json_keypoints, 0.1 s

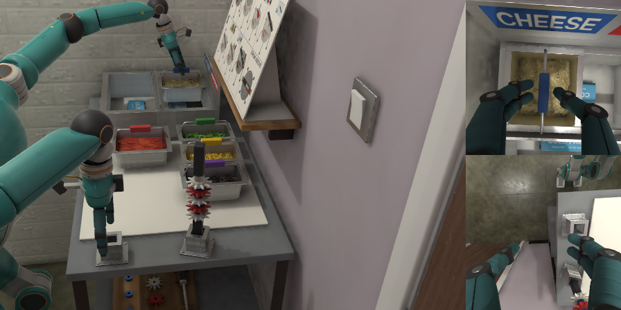R 364 -328 989, 0 0 -100, 0 100 0, 77, tips 0 -47 146, 12 46 147, -12 46 147. L 612 571 989, 34 0 -94, 0 -100 0, 31, tips 0 25 146, 12 -23 146, -12 -23 147. Base. Camera 438 -1108 1631, 19 84 -51, 98 -19 5
{"right": {"points": [363.1, -328.3, 1109.4, 363.4, -376.0, 989.2, 363.7, -279.5, 989.6], "thumb": [0.0, -47.4, 145.8], "index": [11.5, 46.4, 146.9], "middle": [-11.5, 46.3, 146.8]}, "left": {"points": [571.8, 571.2, 1102.1, 612.1, 545.5, 989.1, 612.2, 596.4, 989.1], "thumb": [0.0, 24.6, 145.8], "index": [11.5, -23.4, 146.5], "middle": [-11.5, -23.4, 146.6]}, "base": [0.0, 0.0, 0.000]}

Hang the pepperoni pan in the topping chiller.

{"right": {"points": [363.1, -328.3, 1109.4, 363.4, -376.1, 989.2, 363.7, -279.6, 989.6], "thumb": [0.0, -47.9, 145.9], "middle": [-11.5, 45.9, 146.9]}, "left": {"points": [571.5, 570.7, 1106.6, 611.9, 543.5, 993.7, 611.9, 597.6, 993.6], "thumb": [0.0, 28.6, 145.8], "index": [11.5, -27.5, 146.4], "middle": [-11.5, -27.5, 146.6]}, "base": [0.0, -0.1, 0.000]}
